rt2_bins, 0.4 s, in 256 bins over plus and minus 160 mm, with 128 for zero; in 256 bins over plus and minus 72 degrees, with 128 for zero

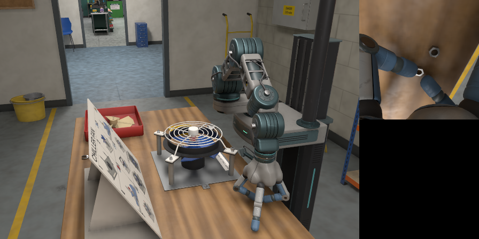R 297 457 -8, 0 0 -100, -83 55 0, 13, tips 0 -16 127, 127 0 135, 0 16 127, -127 0 136. Base. Camera 723 1159 597, -23 -90 -38, -97 25 -1

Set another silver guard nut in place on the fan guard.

0 128 128 128 128 128 128 249 128 132 128 127 128 129 128 124 128 128 128 128 128 128 128
